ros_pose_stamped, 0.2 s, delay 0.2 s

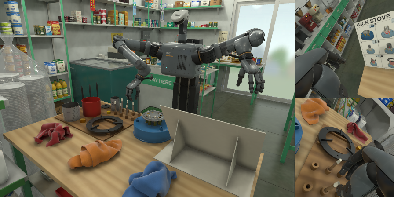R 441 -157 138, 0 0 -100, 94 -34 0, 21, tips 17 28 123, 25 65 125, 6 65 125, -13 40 66. L 399 522 332, 0 0 -100, -70 -71 0, 96, tips 17 13 122, 29 -106 123, 6 -107 125, -18 -107 121. Camera 1417 636 579, -78 -53 -33, -57 82 2
right_pose: {position: {x: 0.4414, y: -0.1567, z: 0.1378}, orientation: {x: 0.818, y: 0.575, z: -0.001, w: 0.001}}
right_gripper: {position: 0.0207}
right_thumb: {thumb_x: 0.0166, thumb_y: 0.0279, thumb_z: 0.1232}
right_index: {index_x: 0.0252, index_y: 0.0651, index_z: 0.1247}
right_middle: {middle_x: 0.0056, middle_y: 0.0650, middle_z: 0.1245}
right_ring: {ring_x: -0.0131, ring_y: 0.0403, ring_z: 0.0662}
left_pose: {position: {x: 0.3986, y: 0.5224, z: 0.3321}, orientation: {x: -0.925, y: 0.380, z: 0.001, w: 0.001}}
left_gripper: {position: 0.0960}
left_thumb: {thumb_x: 0.0168, thumb_y: 0.0126, thumb_z: 0.1220}
left_index: {index_x: 0.0291, index_y: -0.1060, index_z: 0.1235}
left_middle: {middle_x: 0.0056, middle_y: -0.1069, middle_z: 0.1246}
left_ring: {ring_x: -0.0180, ring_y: -0.1070, ring_z: 0.1210}

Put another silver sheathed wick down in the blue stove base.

right_pose: {position: {x: 0.4416, y: -0.1566, z: 0.1165}, orientation: {x: 0.818, y: 0.575, z: -0.001, w: 0.001}}
right_gripper: {position: 0.0085}
right_thumb: {thumb_x: 0.0166, thumb_y: 0.0322, thumb_z: 0.1232}
right_index: {index_x: 0.0249, index_y: 0.0571, index_z: 0.1247}
right_middle: {middle_x: 0.0056, middle_y: 0.0570, middle_z: 0.1245}
right_ring: {ring_x: -0.0134, ring_y: 0.0409, ring_z: 0.0656}
left_pose: {position: {x: 0.3987, y: 0.5223, z: 0.3321}, orientation: {x: -0.925, y: 0.380, z: 0.001, w: 0.001}}
